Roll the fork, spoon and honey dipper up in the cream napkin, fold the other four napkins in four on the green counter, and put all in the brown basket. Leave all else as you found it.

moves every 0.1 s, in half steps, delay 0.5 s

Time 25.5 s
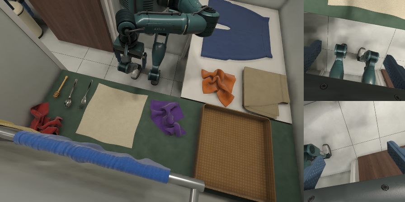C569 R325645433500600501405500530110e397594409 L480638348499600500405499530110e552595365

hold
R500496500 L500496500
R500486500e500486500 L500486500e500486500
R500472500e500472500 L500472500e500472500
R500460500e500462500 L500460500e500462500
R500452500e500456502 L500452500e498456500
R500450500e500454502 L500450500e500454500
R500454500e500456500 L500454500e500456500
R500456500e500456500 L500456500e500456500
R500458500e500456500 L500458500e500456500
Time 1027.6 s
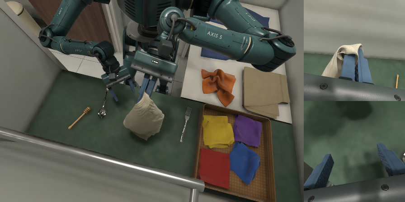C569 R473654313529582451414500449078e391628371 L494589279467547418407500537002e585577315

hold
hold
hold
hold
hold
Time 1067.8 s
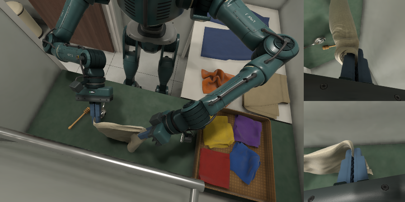C569 R453630278496561421400500505002e399627360 L493630266432572483463447424002e591579318

R512552546514500498500 L516550548506500492500
R514550546516502498500 L516550548506500492500
R514548546516502500500 L516548546506500490500e504498502
R514548546514500500500 L518548548506500490500e498496500
R514548546514500500500e502518518 L516546548506500492500
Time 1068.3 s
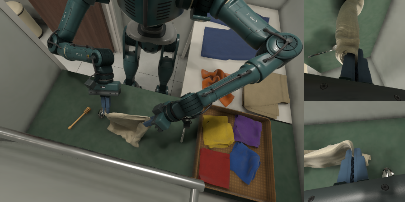C569 R457644291496571429400500505002e399632365 L498644279438578489460456420002e595580320

R512546546514500500500 L516544546506500492500
R514542544514500498500 L516544544506500492500
R514546546516500498500 L516546548506500492500
R514544546516500500500 L516542548504500492500
R514542546514502500500 L516540548504500492500
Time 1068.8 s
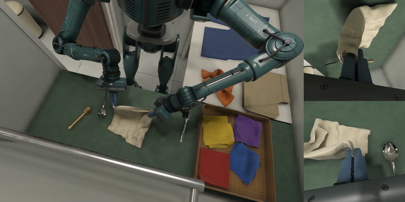C569 R461658304497580440400500505002e400637370 L502657292444583492457463418002e596581321

R514542544514502500500 L516540546504500494500e508528506
R512538542514500500500 L514538544504500494500e514540510
R512536542514500500500 L514536540504500494500
R510532538514500498500 L512532538504500494500e508530508
R508530532512500498500 L512528534e510534512
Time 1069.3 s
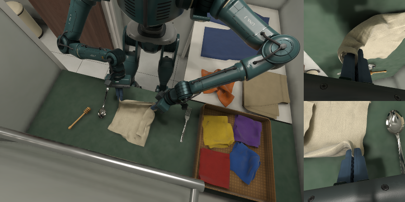C569 R465670317497587451400500505002e402642376 L506669305450587496455470416002e597584321

R508526528510500500500 L510524528504500498500e510524510
R508524526508500500500 L510522526504502498500e506520508
R506518522508502500500 L508518522e502512504
R504514518506502500500 L506514518502500498500e500508502
R502510510504500500500 L504508512
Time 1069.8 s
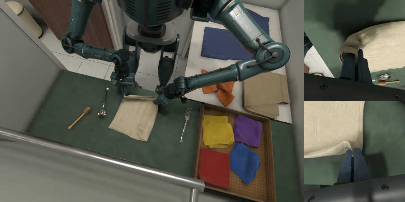C569 R468679327499593463400501505002e404645380 L509679315454589498454475415002e600593323

R500506506 L502506508502500498500
R500504504
hold
hold
hold
